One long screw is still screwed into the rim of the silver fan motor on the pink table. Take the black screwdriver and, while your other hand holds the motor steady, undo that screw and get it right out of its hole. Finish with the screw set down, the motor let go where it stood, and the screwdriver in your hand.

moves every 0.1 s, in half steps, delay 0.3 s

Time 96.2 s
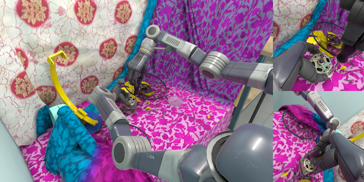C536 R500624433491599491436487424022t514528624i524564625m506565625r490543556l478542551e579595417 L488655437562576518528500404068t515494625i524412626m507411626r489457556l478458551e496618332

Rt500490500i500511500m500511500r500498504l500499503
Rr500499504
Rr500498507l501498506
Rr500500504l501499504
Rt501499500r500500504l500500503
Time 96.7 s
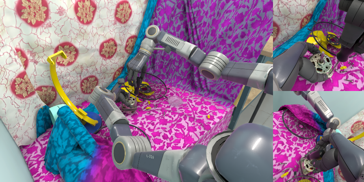C536 R500625433491599491436487424037t514520624i524573625m506573625r490542557l478541552e579594417 L488655437562576518528500404068t515494625i524412626m507411626r489457556l478458551e496618332

Rr500500502l500500502
Rr500500502
hold
Rr500500501l501500501
Rr500499501
R504498500498504500500
R506498502498512500500r500499501l500499501
R508500506498530498500
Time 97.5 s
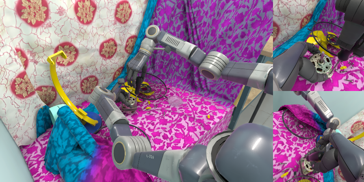C536 R500624433491599491436487424047t515516624i524577625m506578625r490541565l478540558e579594417 L488655437562576518528500404068t515494625i524412626m507411626r489457556l478458551e496618332

R508500506494552496500
R508500504490574493500e559566511
R504500500488592491500
R502498496486598491500
R502496496486600491500
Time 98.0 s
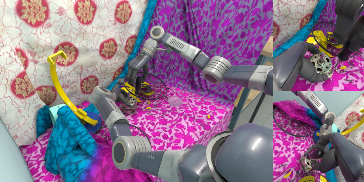C536 R501625435491599490420487441047t515516624i524577625m506578625r490540566l478539559e585602419 L488655437562576518528500404068t515494625i524412626m507411626r489457556l478458551e496618332

R500496496487602489500
R500498496487604489500
R500498498485604489500
R500498498485604487500
R500498498487594487500e445470487
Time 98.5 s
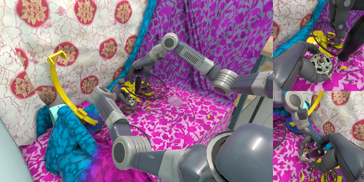C536 R502625435490599488405494530047t515516624i524577625m506578625r490540566l478539559e596616418 L488655437562576518528500404068t515494625i524412626m507411626r489457556l478458551e496618332

R502498498489578489500
R502498498492550494500
R502498498498520496500
R502498498500504498500
R502498498
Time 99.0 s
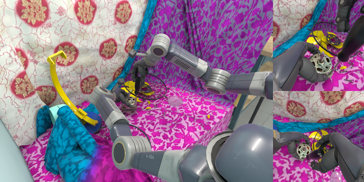C536 R501625435488598485465510593047t515516624i524577625m506578625r490540566l478539559e585612415 L488655437562576518528500404068t515494625i524412626m507411626r489457556l478458551e496619332

R502498498500500500500m501499500
Rt500509500i500492500m501491500
Rt500512500i500489500m500488500
Rt500511500i500489500m500488500
Rt500505500i500496500m500495500
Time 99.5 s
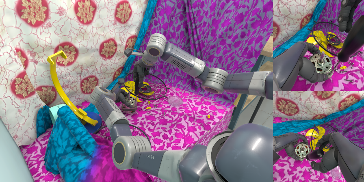C536 R501624435488598485474511596046t515516624i524577625m506577625r490540566l478539559e583611414 L488655437562576518528500404068t515494625i524412626m507411626r489457556l478458551e496619332

Rt500502500i500496500m500497500
Rt500505499i500498500m500496499
Rt501518495i499492498m499490496r500501498l501501498
Rt503530488i498487495m499485493r500500497
Rt502526490i498489496l501501497
Rt502523492i498489497m500485494r500500497
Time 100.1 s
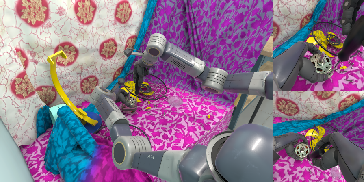C536 R501624435488598485474511596023t515527624i524565625m506565626r490540566l478539559e583611414 L488655437562576518528500404068t515494625i524412626m507411626r489457556l478458551e496619332

R502498498t501520493i499490497m500486494r500500497l501500498
Rt501518494i499491498m500488496l500500498
Rt500514496i499494499m499490497r500500497l500500498
R496498492508482498500t500510497i499497499m499492497l500500498
R487496479518456493500t500508498m500493497r500501497l500501498
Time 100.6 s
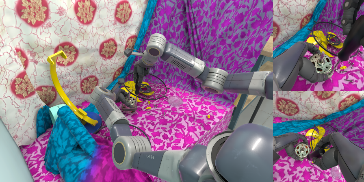C536 R501625435488598485474511596019t516530624i524563625m506564625r490540561l479540556e583611414 L488655437562576518528500404068t515494625i524412626m507411626r489457556l478458551e496619332

R481496473523428491500t500505499i499499499m500494498r500501497l500501498e515498511
R483498475520406493500m500495498l500501498e527500518
R489500483514394495500t500509498i499498500m500494498r500501498e531500520
R495500490508392496500t500512497i500496500m500493498l500501499
R500500496504392500500t500513496i500496499m500492497r500502499
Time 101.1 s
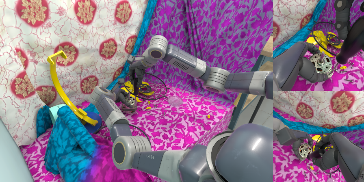C536 R498624431497600495437502578021t516528624i523563625m506564625r490541558l478541552e585611415 L488655437562576518528500404068t515494625i524412626m507411626r489457556l478458551e496618332

R504500498502394502500
R512500499502394506500t499511497m500493497
R520500495503392512500t499510498
R522502495507402514500t499512497m500492497
R522502495511420515500t499513496i499496499
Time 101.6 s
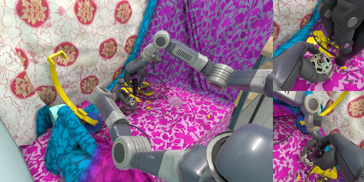C536 R498624429500600501401500487020t516528624i524563625m506564625r490543556l478542551e590609419 L488655437562576518528500404068t515494625i524412626m507411626r489457556l478458551e496618332

R518502495507446512500
R510500497504476506500
hold
hold
R502500498500500500500t500510498i499497499m500493498
